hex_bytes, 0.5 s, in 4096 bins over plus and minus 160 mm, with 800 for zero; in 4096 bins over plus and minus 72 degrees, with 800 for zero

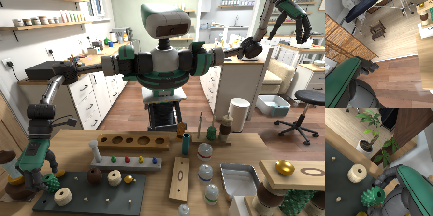R -388 460 331, -2 100 0, -3 0 -100, 47, tips 15 16 125, 24 78 126, 6 78 126, -10 40 66, -21 39 60. L 496 98 699, 0 100 0, -45 0 89, 96, tips 15 12 123, 21 -106 124, 4 -106 125, -13 -107 122, -28 -104 102. Base. Camera 530, -1 51 86, 100 2 0

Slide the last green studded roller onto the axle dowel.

800800800800800800C868018487F38007887F38007B37FA800800800800800800800800800800800800000800800800800800800800800800800800800800800800800800800
